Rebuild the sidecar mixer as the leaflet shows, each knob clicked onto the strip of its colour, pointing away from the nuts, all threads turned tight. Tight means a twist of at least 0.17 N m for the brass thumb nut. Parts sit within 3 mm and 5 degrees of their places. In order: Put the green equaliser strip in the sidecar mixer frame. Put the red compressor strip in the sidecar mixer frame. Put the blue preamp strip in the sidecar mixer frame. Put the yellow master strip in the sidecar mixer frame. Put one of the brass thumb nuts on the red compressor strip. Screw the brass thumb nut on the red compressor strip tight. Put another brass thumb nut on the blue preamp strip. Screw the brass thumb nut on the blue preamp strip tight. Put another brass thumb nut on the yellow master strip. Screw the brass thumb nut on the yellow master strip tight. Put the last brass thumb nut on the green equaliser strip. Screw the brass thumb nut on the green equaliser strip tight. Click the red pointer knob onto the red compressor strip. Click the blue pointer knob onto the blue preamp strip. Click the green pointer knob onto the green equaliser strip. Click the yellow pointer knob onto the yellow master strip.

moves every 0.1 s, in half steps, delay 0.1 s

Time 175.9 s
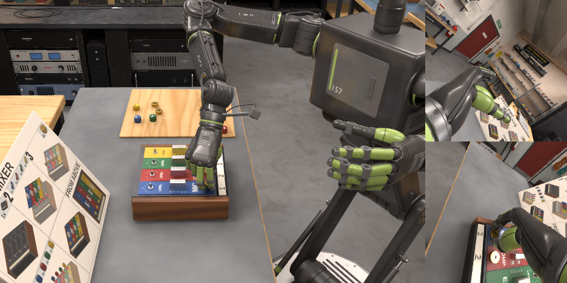C533 R501667467501600501461501408015t511532624i525560625m507564625r490540560l479540555e494591560 L551584391405491528527513595096t515512623i521394624m504394625r487393622l472396602e631664411

R499496501501570501500t509526489m499486494r500501497l500501498
R497496503501570501500e497506446
R496498504501570501500t514526490m499484494l500501498
R493498504501566501500m499484493r499501499
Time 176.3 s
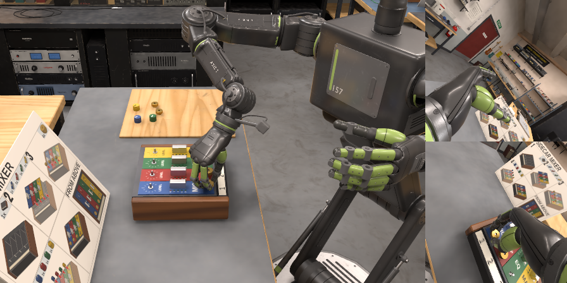C533 R502667466500600500417500444014t510533623i525558624m507566625r490541557l478541552e493596549 L551584391405490528527513595096t515512623i521394624m504394625r487393622l472396602e631664411

R494498505501542501500
R494498508503518500500i497492497m498483493r500501499l500501499
Rt499521491i498493498m499481492r500502499
Rt495515493i498492497m499486494
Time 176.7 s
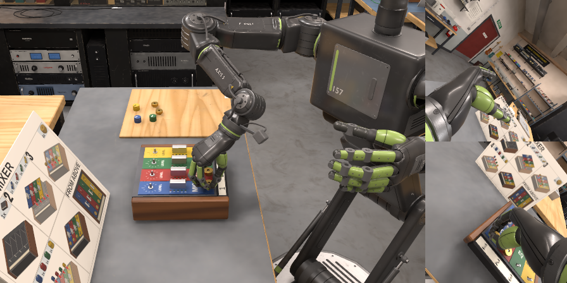C533 R501667465500600500408500461000t525544620i523555623m506562625r490542556l478542551e493597544 L551585390404491528527513595096t515512623i521394624m504394625r487393622l472396602e631664411

Rt496513495m500488495
Rt494505498i499497498m499493497r500499502l500499501
Rt491488503i500509501m500502499r500499504l501498505
Rt490476505i501514502m500509501r500497507l500499506
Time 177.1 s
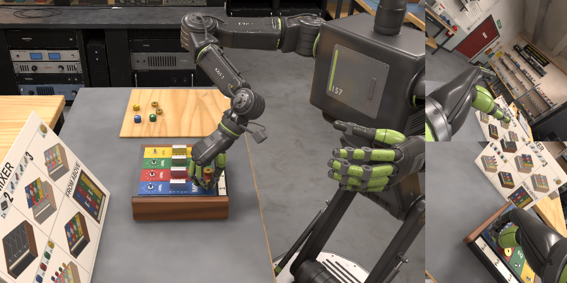C533 R501667465500600499408500461000t526547619i523555623m506562625r490542557l478541551e493597544 L551585391405491528527513595096t515512623i521394624m504394625r487393622l472396602e631664411

Rt489473505i501516502m500510500r500498508l501498507
Rt487471505m500508501r500499505
R501506510t487478502i500504500m500502500r500500502
Rt496495500r500500501l500500501
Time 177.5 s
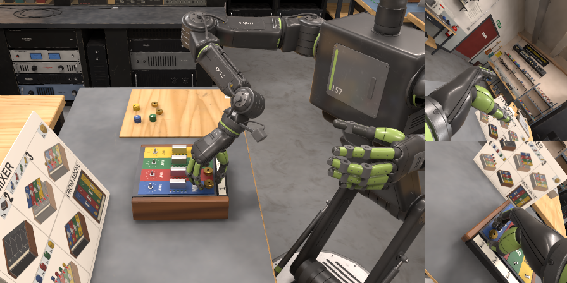C533 R501667467500600500408500462037t515520624i524571625m506572625r490540565l479539559e493596544 L551584392405491528527514595096t515512623i521394624m504394625r487393622l472396602e631664411

Rt501504500
Rt503507500
R501496501
R503492503
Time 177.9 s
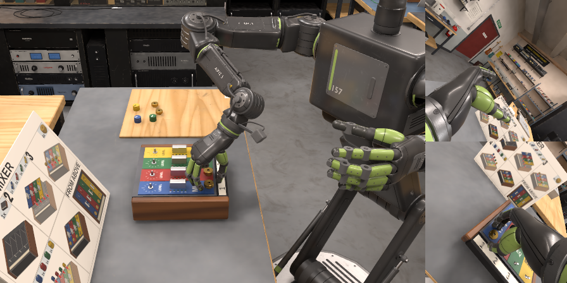C533 R501667466500600501408501461036t514521624i524571625m506571625r490540566l478539560e493596544 L551585391405491528527513595096t515512623i521394624m504394625r487393622l472396602e631664411

R501486504t501501500e501488501
R494466511499496501500e500476518
R483448523500490503500t500499500i500501500m500502500e502468538
R462452550502478509500t500499500e503472584
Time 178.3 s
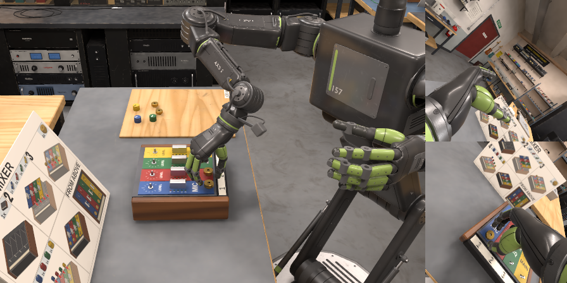C533 R500662468500600500409500459035t515522624i524571625m506571625r490540566l479539560e493594546 L551584391405491528527513595096t515512623i521394624m504394625r487393622l472396602e631664411

R442468579504466513500e511488625
R433480596504462513500i500501500e524498643
R433486599505460514500e537506642
R437492597506458516500e548514634
